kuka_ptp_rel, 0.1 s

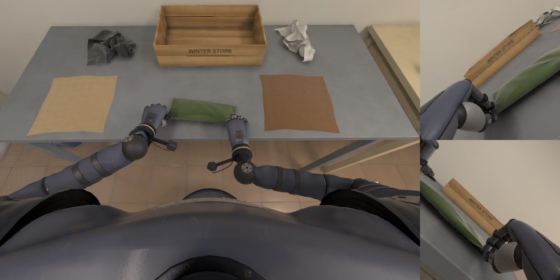R joints 16 37 -78 118 -59 -72 87, 433 -80 28, 69 0 -72, 71 14 69, 0, tips 15 44 122, 21 55 125, 4 52 124, -13 50 121, -27 52 109. L joints 5 50 -48 125 -24 -50 71, 461 170 35, 47 -8 -88, -87 15 -47, 0, tips 13 -40 125, 21 -49 125, 4 -47 126, -13 -47 122, -28 -49 109. Torso joints 708. Base. Head 0 66. Camera 109 0 596, 41 0 -91, 0 -100 0

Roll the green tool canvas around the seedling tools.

R: PTP_REL {A1 -0.08, A2 0.07, A3 -0.02, A4 0.12, A5 -0.07, A6 -0.05, A7 -0.01}
L: PTP_REL {A1 -1.40, A2 -0.30, A3 0.53, A4 -0.55, A5 -3.19, A6 1.35, A7 1.57}
